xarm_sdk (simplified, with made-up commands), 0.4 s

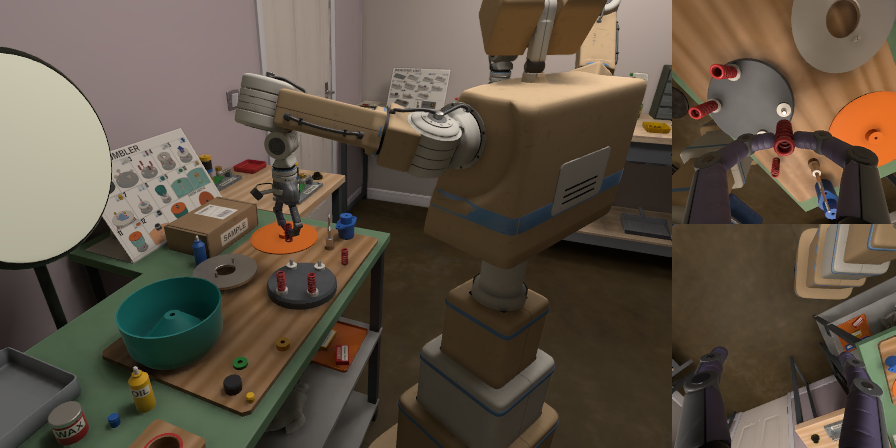R 317 -350 1157, 0 0 -100, 0 100 0, 126, tips 0 -74 146, 0 74 147. L 393 356 993, 0 0 -100, 100 -6 0, 15, tips 0 17 129, 0 -15 130. Base. Camera -453 829 1495, 72 -53 -45, -60 -80 -1
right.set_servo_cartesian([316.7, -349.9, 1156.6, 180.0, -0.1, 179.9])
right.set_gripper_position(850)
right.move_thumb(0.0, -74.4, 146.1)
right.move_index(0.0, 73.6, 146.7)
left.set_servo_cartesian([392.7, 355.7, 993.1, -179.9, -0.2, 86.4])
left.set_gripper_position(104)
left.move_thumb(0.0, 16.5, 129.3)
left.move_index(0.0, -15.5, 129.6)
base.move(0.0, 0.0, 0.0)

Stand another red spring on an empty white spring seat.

right.set_servo_cartesian([316.8, -349.9, 1156.5, 180.0, -0.1, 179.9])
left.set_servo_cartesian([392.2, 354.6, 960.2, -180.0, 0.1, 86.4])
left.set_gripper_position(3)
left.move_thumb(0.0, 12.7, 127.4)
left.move_index(0.0, -8.8, 126.7)
